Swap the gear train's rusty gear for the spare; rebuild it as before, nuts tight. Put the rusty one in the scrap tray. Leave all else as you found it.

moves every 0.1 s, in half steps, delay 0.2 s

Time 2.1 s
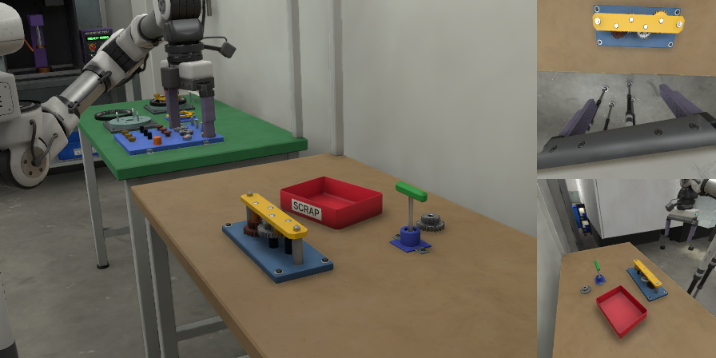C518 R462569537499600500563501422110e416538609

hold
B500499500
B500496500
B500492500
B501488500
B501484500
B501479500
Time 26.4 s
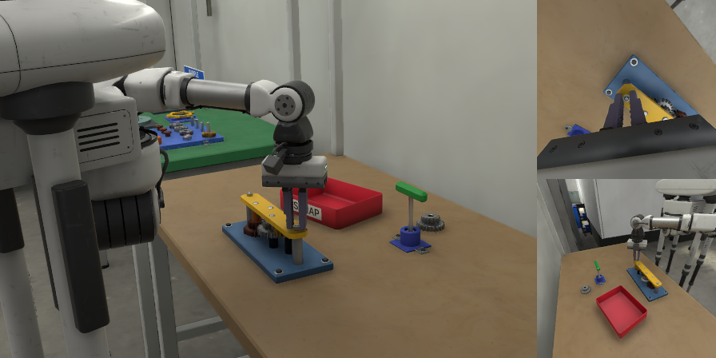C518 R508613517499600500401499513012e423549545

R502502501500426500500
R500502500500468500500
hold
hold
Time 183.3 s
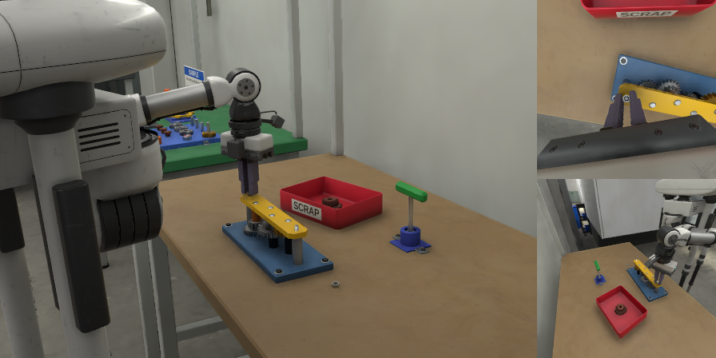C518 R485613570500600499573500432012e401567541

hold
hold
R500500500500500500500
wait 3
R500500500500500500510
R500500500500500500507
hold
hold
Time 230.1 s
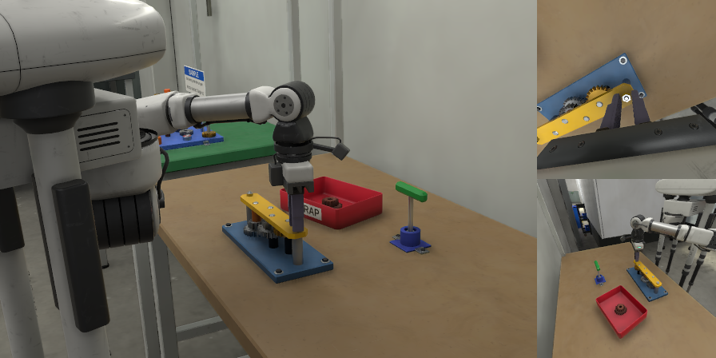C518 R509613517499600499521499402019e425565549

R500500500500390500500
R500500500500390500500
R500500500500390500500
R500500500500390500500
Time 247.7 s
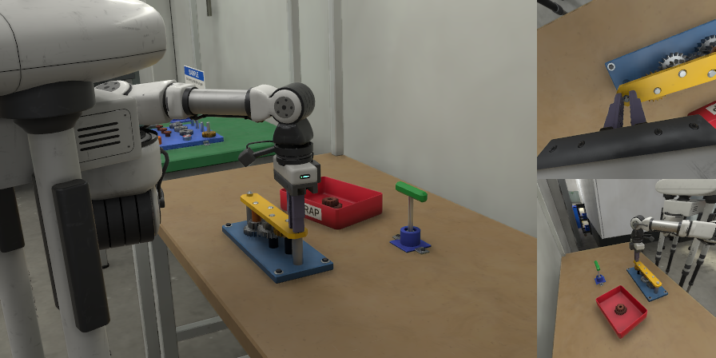C518 R508614517499600500481500598012e424558547

R500500500500608500500
R500500500500610500500
R500500500500610500500e500512503
R500500500500610500500e498494499
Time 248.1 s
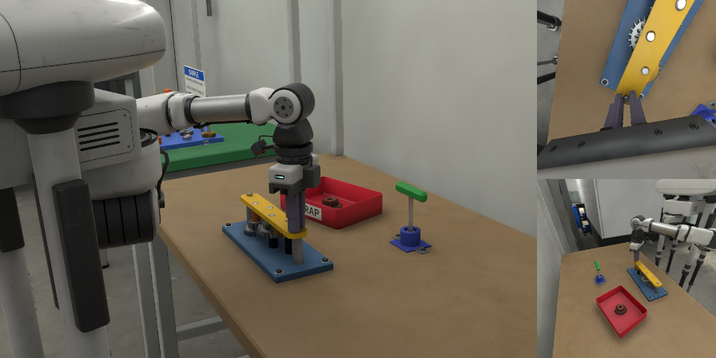C518 R508614517499600500557501582012e425565549

R500500500500608500500
R500500500500608500500e500500500
R500498500500610500500e498494499
R500498500500610500500
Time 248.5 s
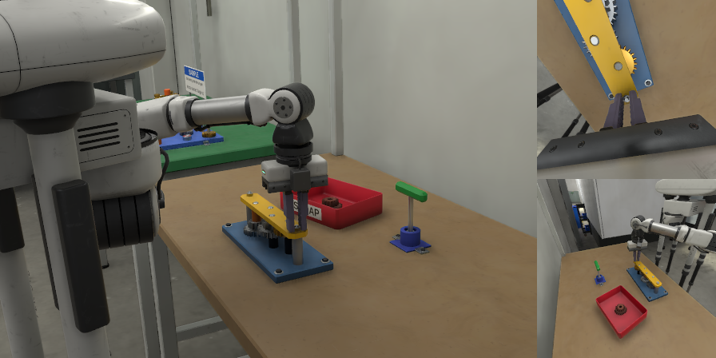C518 R509614517499600500599501516012e426567550

R500498500500610500500e500500500
R500498500500608500500e498492499
R500498500500608500500
R500498500500606500500e498494499
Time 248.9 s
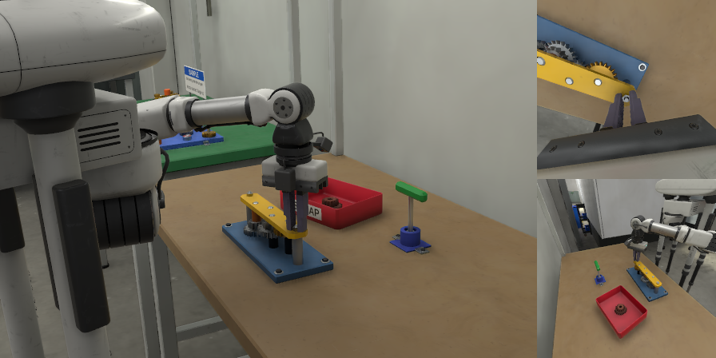C518 R509614517499600500580500440012e426568550

R500498500500574500500e495478496
R500498500500532500500
hold
hold
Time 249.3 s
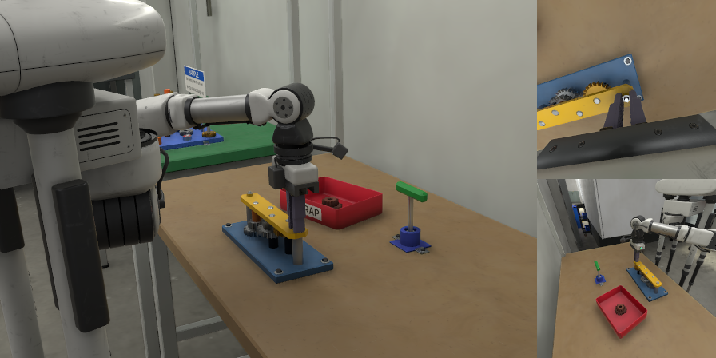C518 R509614517499600499531500405012e425566549

R500498500500502500515
hold
hold
hold
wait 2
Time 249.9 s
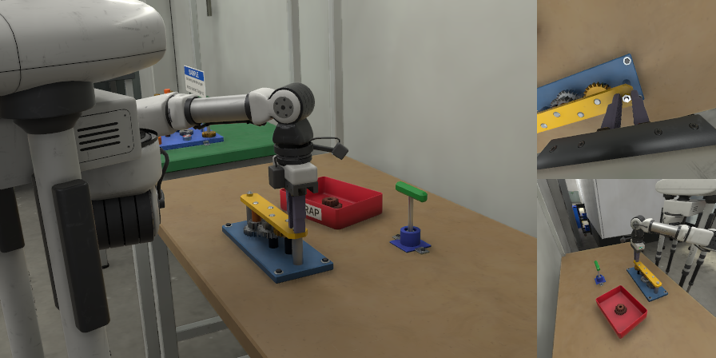C518 R509614517499600499530500405025e425566549

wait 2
R498486499
R502472501500498500500
R514462505500488500500
R527462511500476500500
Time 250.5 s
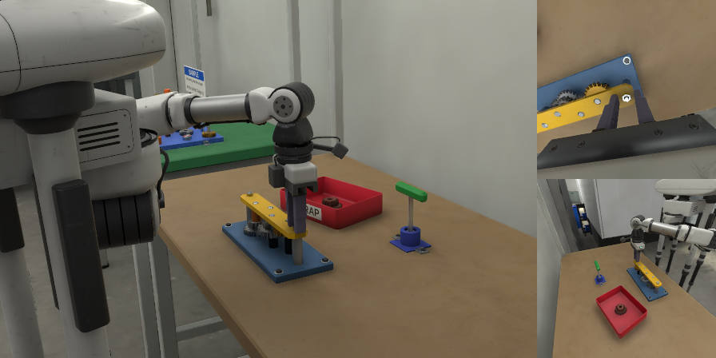C518 R509612517499600499530499405027e425565549

R538472516500468500500
R544484518500464500503
R544490518500462500500
R544492518500462500500
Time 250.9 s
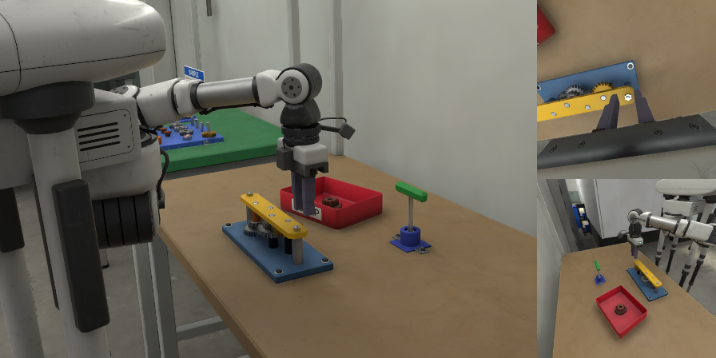C518 R514605519500600499544500410027e429560549

R544492518500464500500
R547492518500464500500
R547492518501462498500
R545492517501462498500
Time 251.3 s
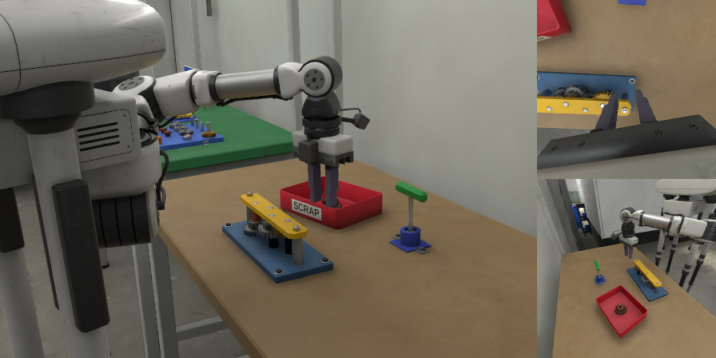C518 R523603523499600499567500425030e437556549

R544492518500462500500
R544492518500464500503
R544494518500464500500
R545492517500462500504
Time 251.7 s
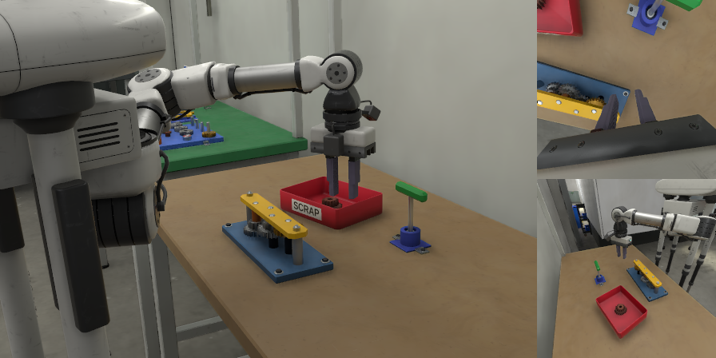C518 R533602527499600499585500447030e446552548

R547492518500462500500
R545492520501464498500
R544492518501464498500
R544492518500462500500
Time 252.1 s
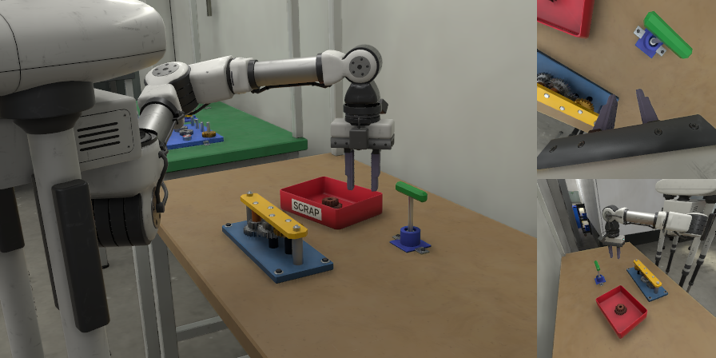C518 R542600531499600499596501472034e454550547

R545492517500462500500
R545492517500464500503
R544492518501464498500
R544494518500462500504
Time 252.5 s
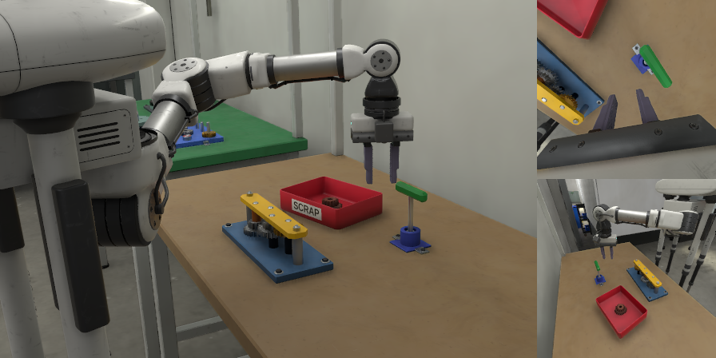C518 R551599536499600499600501500034e463548544

R545496517500462500500
R542500517500464500500
R532510514501474498500
R520520510500484500500
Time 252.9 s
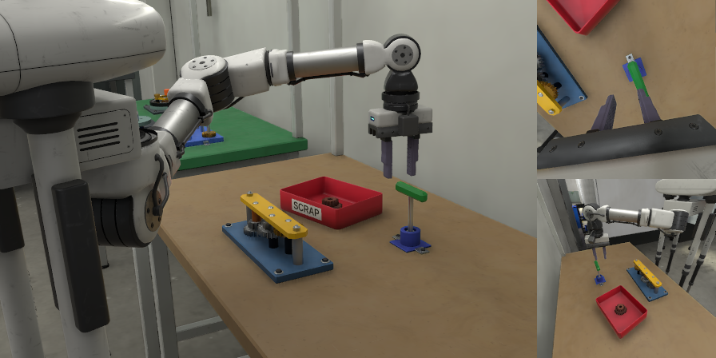C518 R561597540499600499596502527038e472547542

R509516504500492500500
R504506501
hold
hold
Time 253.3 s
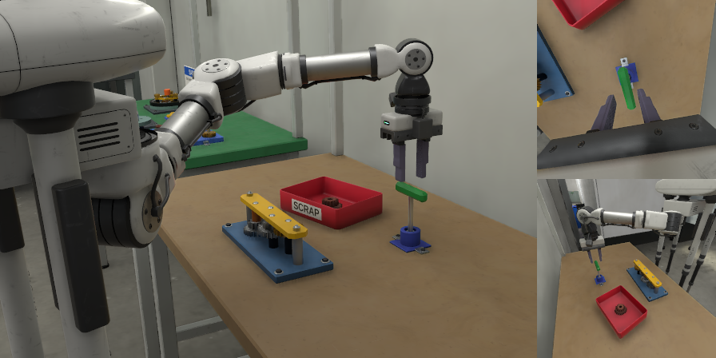C518 R566600542498600499592502540038e477549540

R500516500
R502532501
R500538503
R500536500
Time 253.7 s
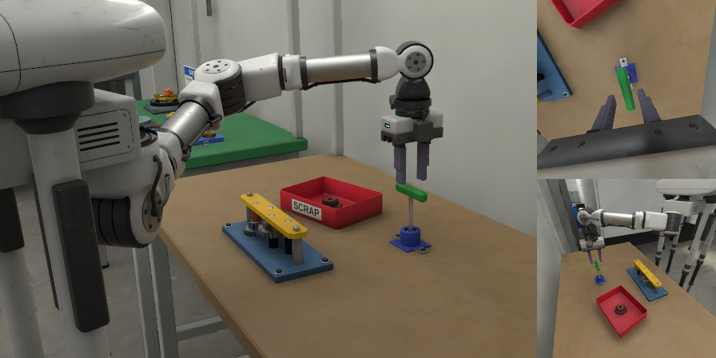C518 R566602542499600499592501540038e477549540

R500532500
R500528500
R500516500
hold
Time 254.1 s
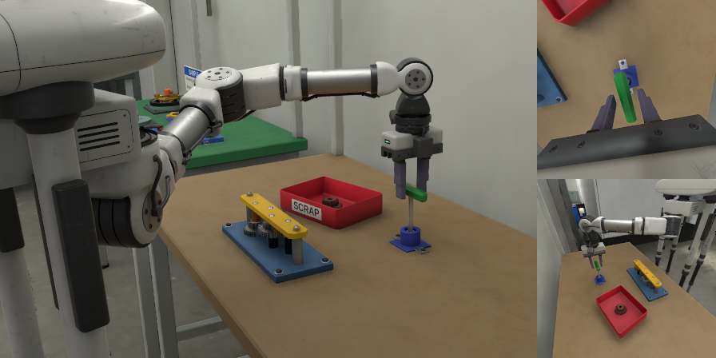C518 R566609542499600499592502540038e476553542

hold
R500500500500500500470
hold
hold
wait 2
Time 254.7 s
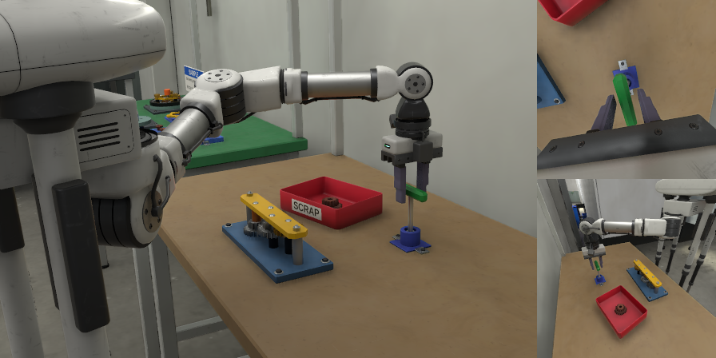C518 R566611542499600499592501540038e476554542

hold
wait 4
R500486500
R500472500
R500454500
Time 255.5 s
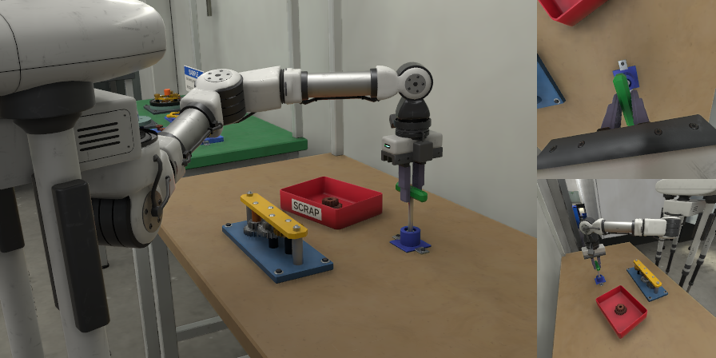C518 R566611542499600499592501540017e476554542

R497442500500498500500
R484442505500488500500
R466450512500476500500e466464499
R452466516500468500500
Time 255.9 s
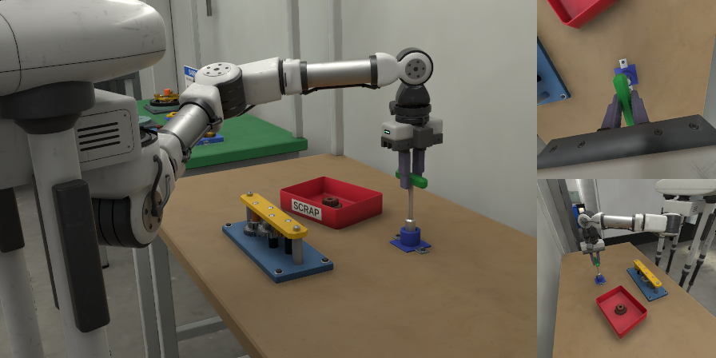C518 R566603542499600499591501541017e476550541

R448480518500464500500e449492514
R447488520500462500500e448508518
R447488520500460500500e449500514
R445486519500460500500
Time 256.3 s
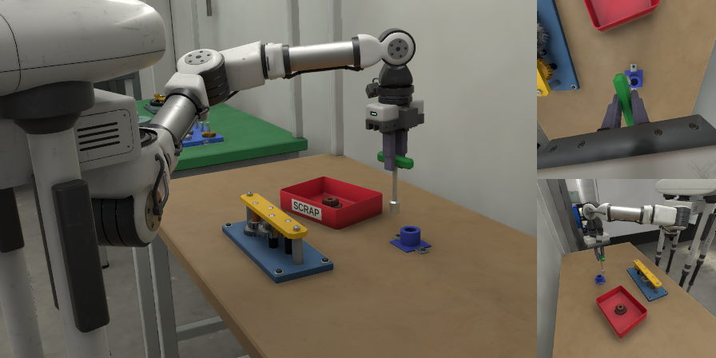C518 R557595545499600499581501559017e468545542

R445486519500462500500
R445488519500462500500e449492504
R447486520499462502500e453510509
R447486520499462502500e456510509
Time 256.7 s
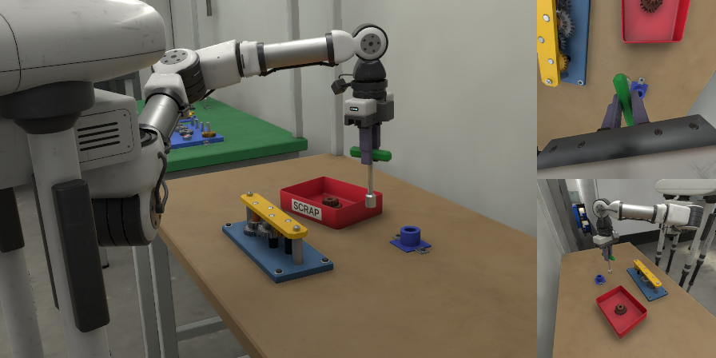C518 R546592549500600500560500580017e456544544

R447488520500462500500
R447488517500462500500
R447486517500462500500
R447486520502460501500
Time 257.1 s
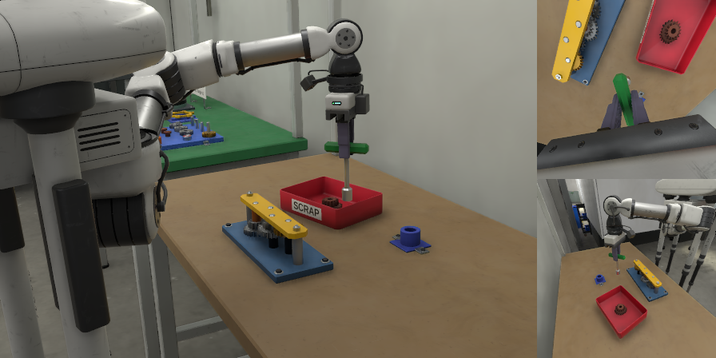C518 R534590553500600500535500594017e445544545

R447486520500460503500
R445488519499462502500e456508499
R445490519500462500500e453518502
R446492521500462500500
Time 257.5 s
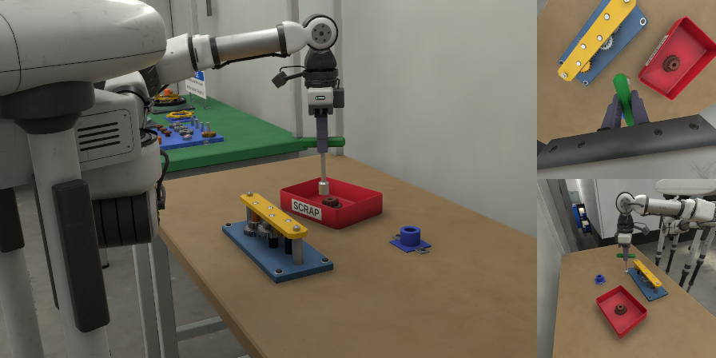C518 R523587557499600500507500600017e435541543

R447492520500462500500
R445494519500462500500
R445496519500462500500
R445496519499462502500
